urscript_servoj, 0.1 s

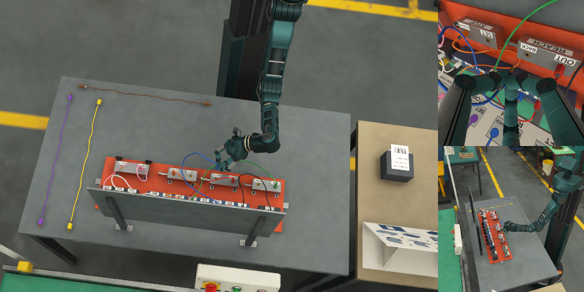R joints 25 22 87 -65 -101 -70, 434 -343 139, 13 -57 -81, 79 56 -26, 0, tips 0 -12 151, -1 0 146, -11 6 152. Torso joints 775. Base. Camera 1017 -679 1927, -34 18 -92, 34 94 6
servoj([0.4278, 0.3797, 1.5240, -1.1336, -1.7620, -1.2282])
rq_move(255)
set_thumb([0.000, -0.012, 0.151])
set_index([-0.001, 0.000, 0.146])
set_middle([-0.011, 0.006, 0.152])
set_torso([0.775])
set_base([0.000, 0.000, 0.0000])

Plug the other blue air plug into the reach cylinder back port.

servoj([0.4018, 0.3797, 1.3549, -1.1650, -1.7004, -0.9700])
rq_move(246)
set_thumb([0.000, 0.006, 0.141])
set_index([-0.013, -0.007, 0.136])
set_middle([0.012, -0.007, 0.134])
set_base([0.000, 0.000, -0.0003])
